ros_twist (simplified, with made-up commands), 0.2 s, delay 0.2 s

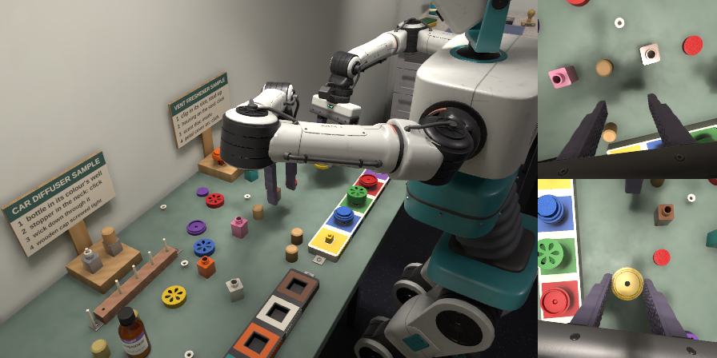R 399 3 886, 4 28 -96, 99 -13 0, 49. L 408 191 886, -1 0 -100, -3 -100 0, 64. Base. Camera -109 881 1538, 51 -64 -58, -80 -60 -5

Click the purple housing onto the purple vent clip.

right_twist: {linear: {x: -0.133, y: 0.194, z: 0.001}, angular: {x: 0.00, y: 0.00, z: 0.00}}
right_gripper: {position: 0.038}
left_twist: {linear: {x: 0.162, y: 0.164, z: 0.001}, angular: {x: -0.04, y: -0.01, z: 0.17}}
left_gripper: {position: 0.064}
cmd_vel: {linear: {x: 0.000, y: 0.000}, angular: {z: 0.00}}
